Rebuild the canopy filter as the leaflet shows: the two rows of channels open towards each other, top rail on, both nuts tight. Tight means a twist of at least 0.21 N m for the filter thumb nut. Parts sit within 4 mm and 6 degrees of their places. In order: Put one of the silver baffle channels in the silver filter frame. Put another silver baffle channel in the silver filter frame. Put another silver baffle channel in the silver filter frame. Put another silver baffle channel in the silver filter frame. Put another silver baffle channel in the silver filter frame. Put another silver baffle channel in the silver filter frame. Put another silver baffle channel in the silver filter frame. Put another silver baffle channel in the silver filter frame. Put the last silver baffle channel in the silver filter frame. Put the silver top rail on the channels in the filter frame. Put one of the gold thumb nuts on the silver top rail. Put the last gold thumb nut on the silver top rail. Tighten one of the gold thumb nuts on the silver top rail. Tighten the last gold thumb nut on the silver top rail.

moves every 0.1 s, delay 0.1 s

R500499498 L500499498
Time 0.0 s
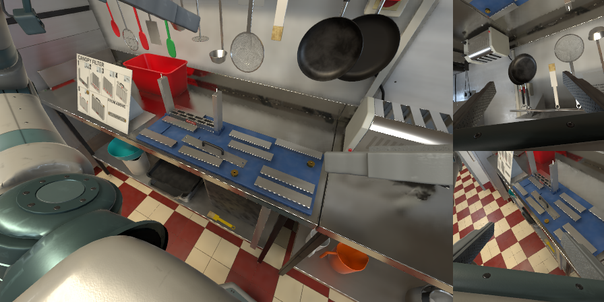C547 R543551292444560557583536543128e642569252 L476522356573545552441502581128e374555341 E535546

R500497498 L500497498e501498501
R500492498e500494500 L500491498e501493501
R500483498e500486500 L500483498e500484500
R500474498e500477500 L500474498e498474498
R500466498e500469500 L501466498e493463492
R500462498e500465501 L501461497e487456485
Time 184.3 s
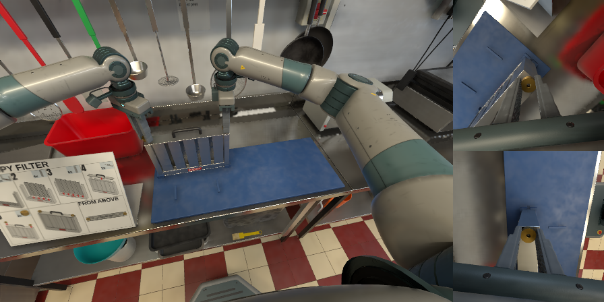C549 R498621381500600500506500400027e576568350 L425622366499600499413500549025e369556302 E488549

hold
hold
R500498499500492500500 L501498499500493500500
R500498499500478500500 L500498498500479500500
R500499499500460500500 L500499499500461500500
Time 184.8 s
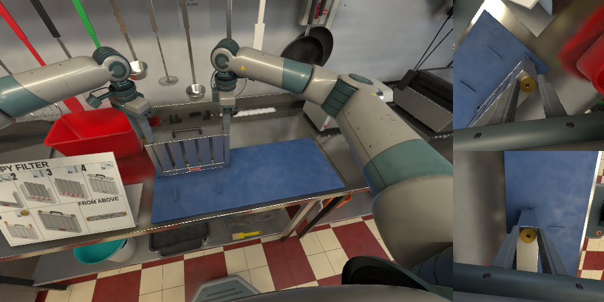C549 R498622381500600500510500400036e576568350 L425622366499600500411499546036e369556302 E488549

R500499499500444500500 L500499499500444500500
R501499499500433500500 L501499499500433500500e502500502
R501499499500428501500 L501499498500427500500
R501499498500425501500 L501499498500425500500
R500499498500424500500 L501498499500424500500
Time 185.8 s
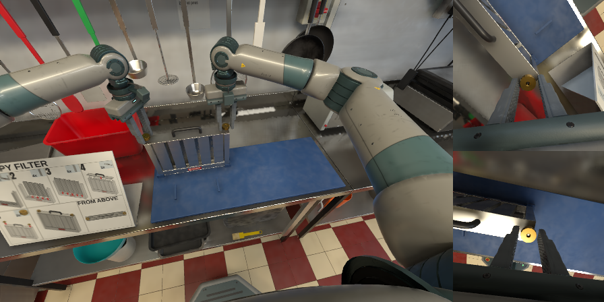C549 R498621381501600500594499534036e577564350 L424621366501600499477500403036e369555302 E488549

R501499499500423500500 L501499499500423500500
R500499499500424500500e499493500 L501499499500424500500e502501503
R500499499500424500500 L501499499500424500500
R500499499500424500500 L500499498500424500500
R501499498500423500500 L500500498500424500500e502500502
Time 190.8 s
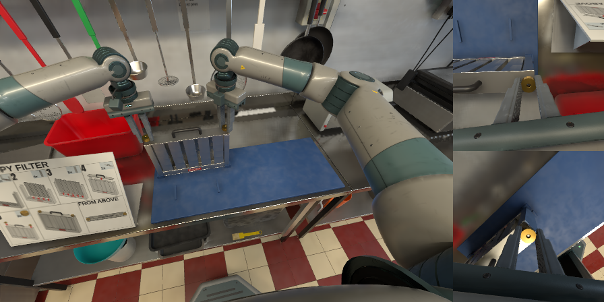C549 R498622381500600500571500430027e576566350 L425622366500600499402500479025e369556302 E488549

R500499498500564500500 L499498500501563500500
R500499498500548500500 L499498500500547500500
R500499498500529500500 L499498500500528500500
hold
hold
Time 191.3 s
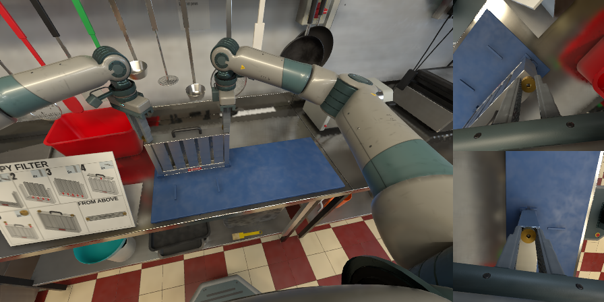C549 R498621381500600500508500400027e576568350 L425622366499600499412500547025e369556302 E488549

hold
hold
hold
R500499498500500500515 L500498500501499500515
R500499498500500500509 L500498500501499500511
hold
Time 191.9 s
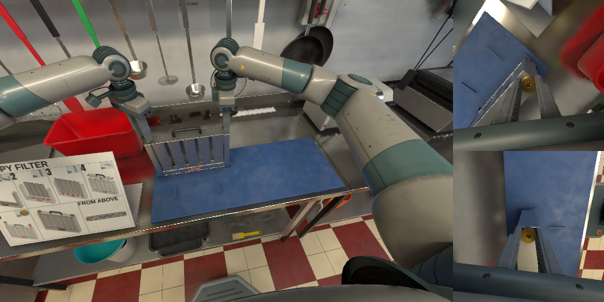C549 R498621381500600500506500400039e576568350 L424621366499600499413500549039e369556302 E488549

hold
R501499499500493500500 L501499499500492500500
R501499499500479500500 L501499499500479500500e502498502
R501499499500461501500e499493501 L500499498500461500500
R500499499500444501500 L500499498500444500500
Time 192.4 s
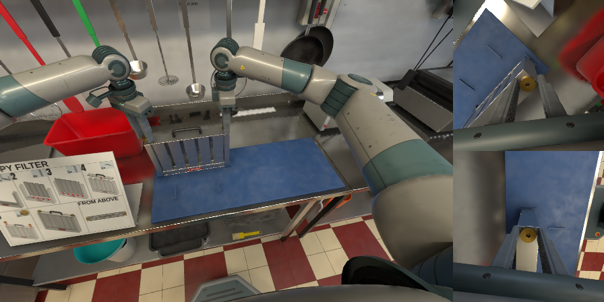C549 R498621381500600500513499401036e576568350 L425621367499600500409500542036e369556302 E488549

R501498499500433500500 L500499499500433500500
R500498499500427500500 L501499499500427500500
R500498499500425500500 L501499499500425500500
R500499499500424500500 L501499499500424500500
R501499499500424501500 L501499499500424500500e501500501
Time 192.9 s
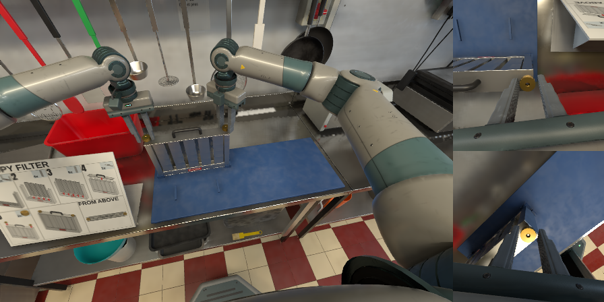C549 R498622381501600499583499445036e576565350 L425622367500600499409500459036e369556302 E488549

R501499499500424501500 L500499498500424500500
R501499498500424500500 L500499498500424500500
R501499498500423500500 L501498499500423500500
R500499498500423500500 L501499499500423500500
R500499499500423500500 L501499499500423500500e502500502
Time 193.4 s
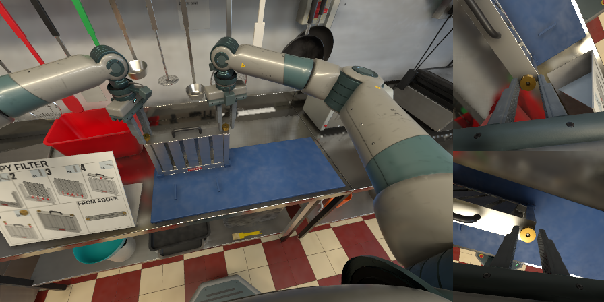C549 R498621381501600500590499544036e577563350 L424621366501600500488500401036e368556302 E488549

R500499499500424500500 L501500499500424500500
R501499499500424500500 L500499499500424500500
R501499499500424500500 L500498499500424500500
R501499499500424500500 L500498499500424500500
R500499499500424500500 L501499499500423500500e503501502
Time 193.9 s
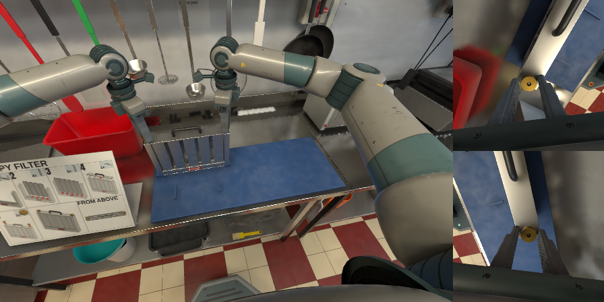C549 R498620381501600500508500600036e577561350 L425621367501600500580500439036e368556302 E488549

R500499499499423500500 L501500499500423500500
R500499499499423500500 L501500498500423500500
R501500499500423500500 L501500498500424500500e503502503
R501499499500424500500 L500499499500424500500
R501498499500424500500 L500498499500424500500
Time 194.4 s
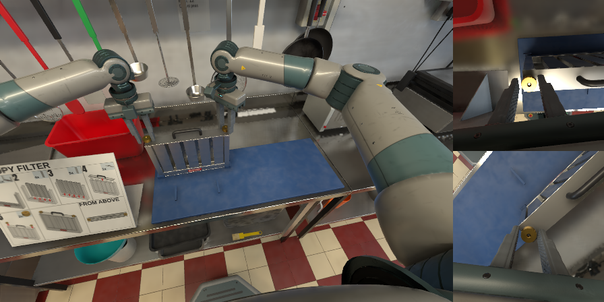C549 R498623381500600500418500557036e577561350 L425623367500600501592500538036e369558302 E488549

R501498499500424500500e497494501 L500498499500424500500
R500499498500424500500 L500499498500423500500
R500499498500428500500 L500499498500428500500
R500499498500436500500 L501499498500436500500
R500499499500452500500 L501499499501452500500e502500502
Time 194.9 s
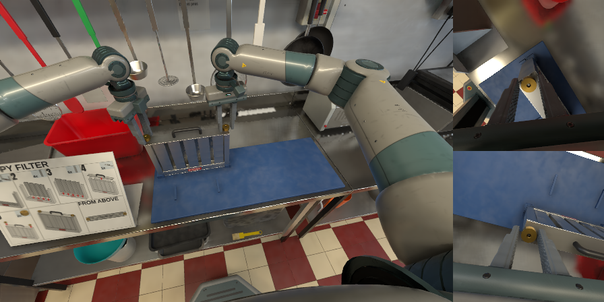C549 R498622381500600500408500460036e578559350 L424622366499600500515500599036e369558302 E488549

R501499499500471500500 L501499499501471500500
hold
hold
R500499499500499500464 L500499498500499500464
R500499499 L500499499
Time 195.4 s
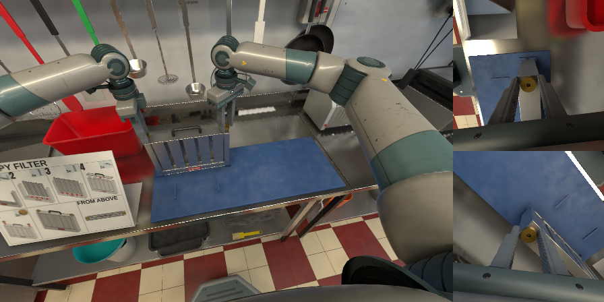C549 R498620381500600500433500425036e578558350 L425620366499600500473500596036e369556302 E488549

hold
hold
R500499499500508500500 L500499499500508500500
R500499499501521500500 L500499499500522500500
R500499499501539500500 L500499499500539500500
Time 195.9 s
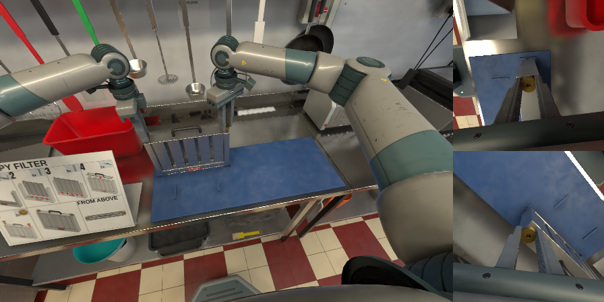C549 R498620381500600500431500428027e577558350 L425620367499600500476500597025e369556302 E488549

R501499499501556500500 L500499499500556500500
R501499499500567500500 L500499499500567500500e502499501
R501499499500573500500 L500499499500573500500
R501499500500575500500 L500499499500575500500
R501499499501576500500 L500499498500576500500
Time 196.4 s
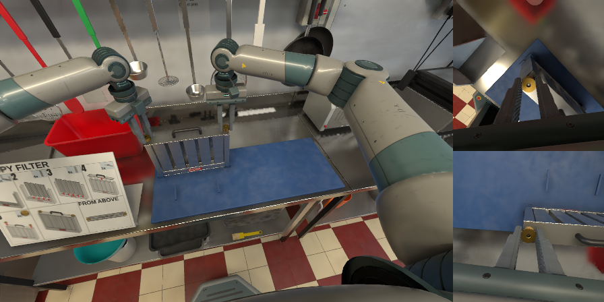C549 R498622381500600500400500498027e577560350 L425622367500600501553499585025e369558302 E488549

R501499499501577500500 L500499498500576500500e502500502
R501499500500577500500 L500499498500576501500
R502499500500577500500 L500499498500577501500
R502499499500577500500 L499499498500577501500
R502499499500577499500 L499499498500577501500e502498502
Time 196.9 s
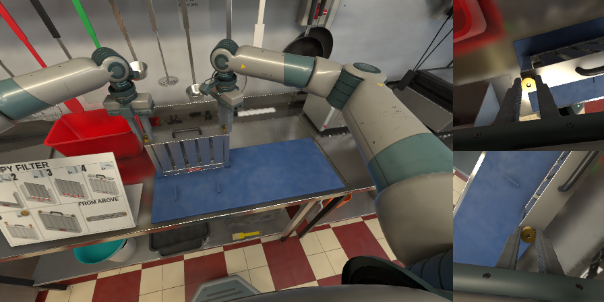C549 R497622381500600500447500585027e577561350 L425622367501600501600499498025e369558302 E488549

R502499499500577499500 L499499498500576501500
R502499499500577500500 L499499498500576501500
R502499499500577500500 L498499498500576501500
R502499498500576500500 L498499498500577501500e502498502
R502499498500576500500 L498499498500577500500
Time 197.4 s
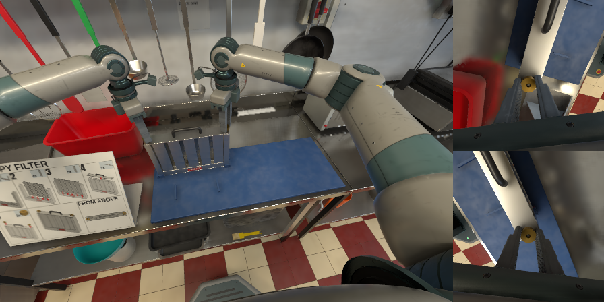C549 R497621381500600500547500588027e577562350 L425621366501600500549499413025e369556302 E488549

R502499498500576500500e498502500 L498499498500577500500
R502499498500577500500 L498498499501576500500
R502499498500577500500 L497498499501576500500
R501499498500577500500 L498498499501576500500
R501499498500577500500 L498498499501576500500
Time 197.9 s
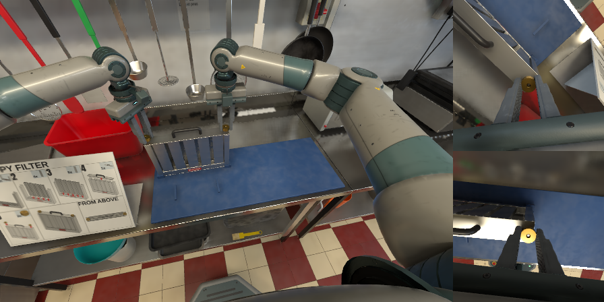C549 R498622381500600500600500504027e577564350 L425622366501600499450500413025e369556302 E488549

R501499498500577500500 L498498500501576500500e502499502
R501499498500576500500 L498498500501577500500
R501499498500576500500 L498498500501577500500
R501499498500572500500 L498498500501572500500
R500499498500564500500 L499498500501562500500e502498502
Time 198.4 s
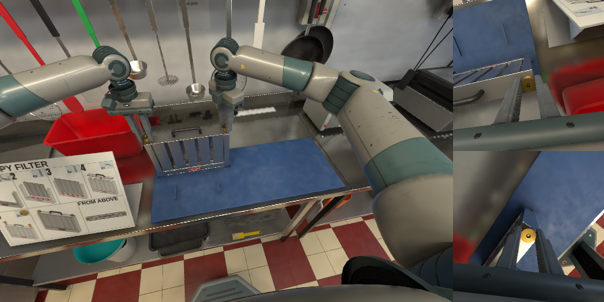C549 R498621381500600500555500416027e576566350 L425621366500600499400500499025e369556302 E488549

R500499498500548500500 L499498500501546500500
R500499498500529500500 L499498500500527500500
L499498500500513500500
hold
hold
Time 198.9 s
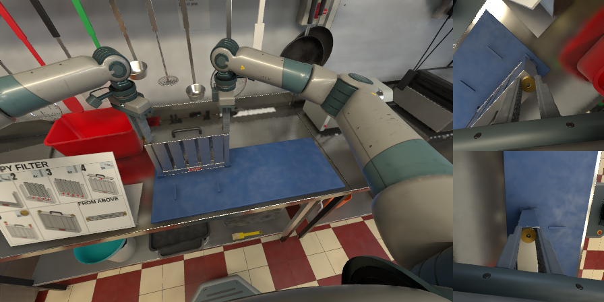C549 R498622381500600500506500400027e576567350 L425622366499600499412500548025e369556302 E488549

hold
hold
R500499498500500500515 L500498500501499500514
R500499498500500500509 L500498500501499500511
hold
L501499499500500500500
